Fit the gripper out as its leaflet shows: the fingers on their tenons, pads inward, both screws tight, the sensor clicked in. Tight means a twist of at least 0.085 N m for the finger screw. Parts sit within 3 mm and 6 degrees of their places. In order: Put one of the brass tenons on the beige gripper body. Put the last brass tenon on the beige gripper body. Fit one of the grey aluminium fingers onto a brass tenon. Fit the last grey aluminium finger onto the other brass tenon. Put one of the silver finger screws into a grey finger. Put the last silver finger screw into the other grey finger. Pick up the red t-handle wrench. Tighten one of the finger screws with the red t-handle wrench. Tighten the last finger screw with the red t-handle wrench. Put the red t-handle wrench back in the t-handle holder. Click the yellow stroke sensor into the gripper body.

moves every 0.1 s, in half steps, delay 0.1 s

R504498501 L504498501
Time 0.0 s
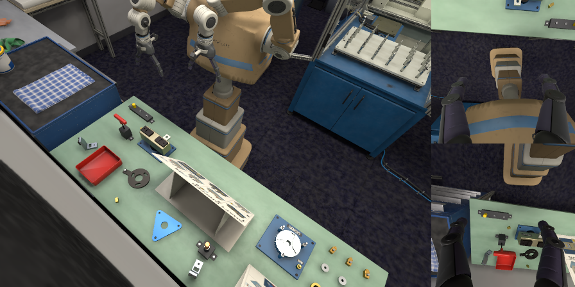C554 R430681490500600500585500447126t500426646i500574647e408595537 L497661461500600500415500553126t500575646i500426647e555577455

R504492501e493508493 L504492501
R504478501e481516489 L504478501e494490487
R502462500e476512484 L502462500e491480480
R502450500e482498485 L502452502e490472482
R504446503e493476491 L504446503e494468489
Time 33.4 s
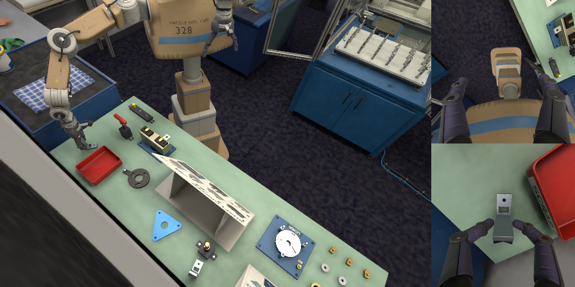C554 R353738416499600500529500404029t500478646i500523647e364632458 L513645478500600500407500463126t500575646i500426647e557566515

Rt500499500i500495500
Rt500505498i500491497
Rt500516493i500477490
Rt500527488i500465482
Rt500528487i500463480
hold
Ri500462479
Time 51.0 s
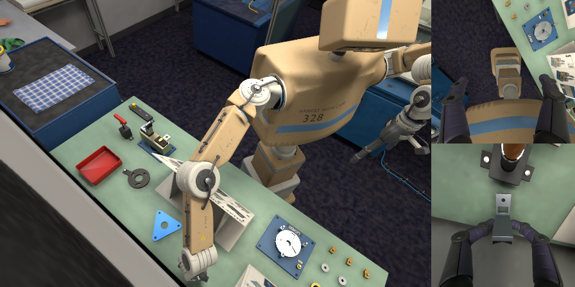C554 R494737277500600500590500457023t500479645i500519646e496633323 L633645353500600500407500463126t500575646i500426647e676566389

R501438504
R501416506
R501402504
R503400505e485446506
R506398503e495448505
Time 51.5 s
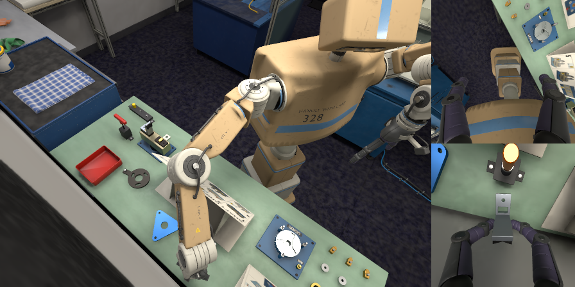C554 R495716277501600499591499458023t500479645i500519646e489620327 L632645353500600500407500463126t500575646i500426647e676566389

R512398502
R536398499
R565400497
R597398498e544442478
R617402505e558426476
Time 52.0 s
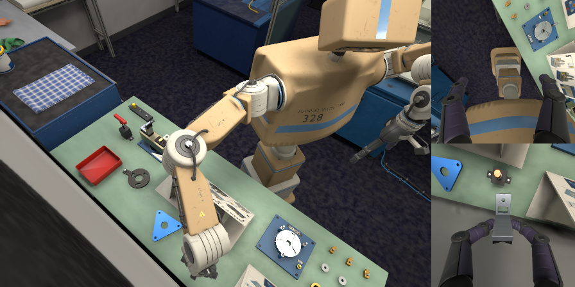C554 R508690276501600499591499458023t500479645i500519646e491607326 L632645353500600500407500463126t500575646i500426647e676566389

R621414518e559428482
R619434531e554440488
R610462546e542462490
R608482560e540468492
R598494575e531478494
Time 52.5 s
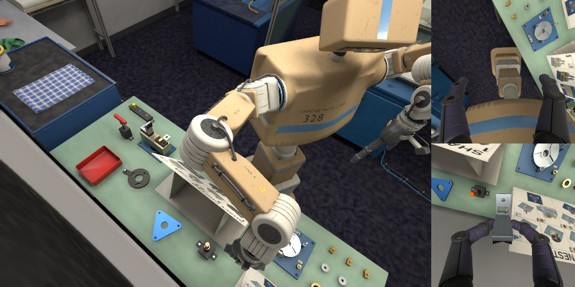C554 R535676283500600499590500457023t500479645i500519646e503593324 L633645353500600500407500463126t500575646i500426647e676566389

R589496586e525486496
R578496592e521490495
R565498592e521492493
R548498576e519494495
R529498553
